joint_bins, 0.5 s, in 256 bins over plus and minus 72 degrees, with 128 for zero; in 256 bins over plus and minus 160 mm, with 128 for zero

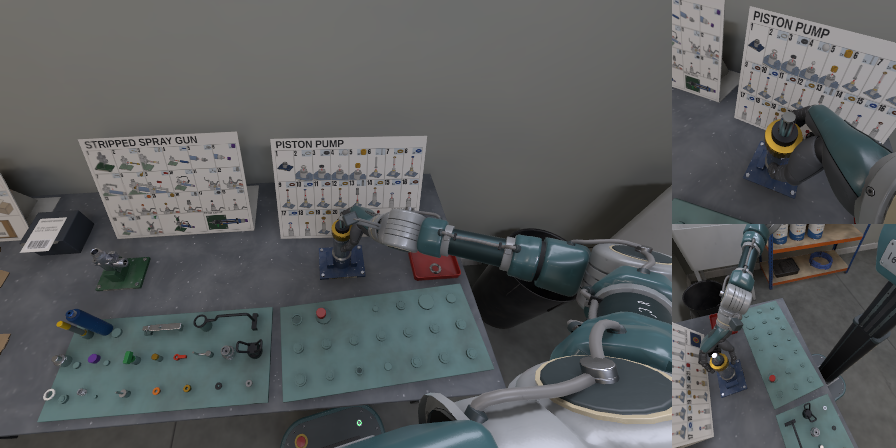R joints 32 57 -65 107 24 -38 87, 510 -145 145, 7 46 -89, 98 -19 -2, 51, tips 15 13 124, 24 80 125, 6 80 125, -10 41 66, -22 40 59. Torso joints 873. Base. Head -15 55. Camera 122 -24 783, 55 -15 -82, -26 -97 0

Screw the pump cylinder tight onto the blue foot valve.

168 130 85 109 222 157 29 137 128 128 128 128 128 128 128 128 128 128 128 128 129 128 129 128 128 128 128 128 128
